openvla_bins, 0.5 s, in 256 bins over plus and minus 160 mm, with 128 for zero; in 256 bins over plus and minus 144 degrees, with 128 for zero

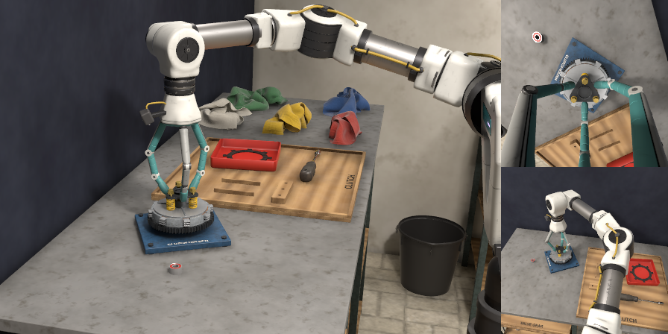R -141 48 1385, -3 94 34, -28 -34 90, 46, tips 0 -29 199, 25 15 199, -26 15 199. Base. Camera 609, 2 -94 -34

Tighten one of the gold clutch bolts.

126 106 130 129 97 117 71 128 127 128 129 128 128 128 128 128 128 128 128
